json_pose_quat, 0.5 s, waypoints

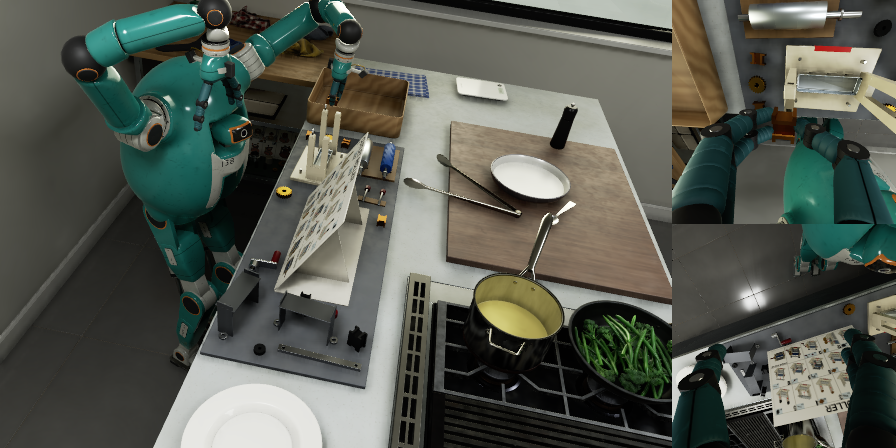R 277 -265 405, 0 0 -100, 0 100 0, 126, tips 0 -75 146, 12 74 147, -12 74 147. L 322 296 230, -14 6 -99, 23 -97 -9, 20, tips 0 19 145, 12 -18 147, -12 -18 146. Base. Camera 1018 -1273 1078, -29 73 -62, 89 45 10
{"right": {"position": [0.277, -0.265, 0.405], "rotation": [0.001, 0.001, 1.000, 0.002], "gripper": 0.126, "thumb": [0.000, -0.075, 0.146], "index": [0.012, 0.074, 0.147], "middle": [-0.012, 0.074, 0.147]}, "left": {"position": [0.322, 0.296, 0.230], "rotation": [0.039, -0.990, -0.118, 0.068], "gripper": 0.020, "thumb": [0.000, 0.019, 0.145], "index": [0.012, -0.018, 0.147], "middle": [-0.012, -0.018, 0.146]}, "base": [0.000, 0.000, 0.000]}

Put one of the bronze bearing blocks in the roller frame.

{"right": {"position": [0.278, -0.265, 0.405]}, "left": {"position": [0.325, 0.295, 0.153], "rotation": [0.036, -0.991, -0.113, 0.059], "gripper": 0.005, "thumb": [0.000, 0.002, 0.138], "index": [0.012, -0.005, 0.142], "middle": [-0.012, -0.006, 0.142]}}
